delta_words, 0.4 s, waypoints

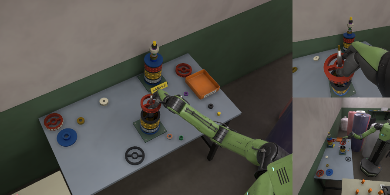R 52 1327 919, -54 84 6, 11 0 99, 19, tips 15 24 124, 14 70 125, 7 45 63, -10 43 56. Base. Camera 1590, 1 81 58, 100 -2 0

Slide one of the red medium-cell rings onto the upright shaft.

R down 22 tipaway 0 close 15t502522494i504480494m500500500r500500500 B500500500
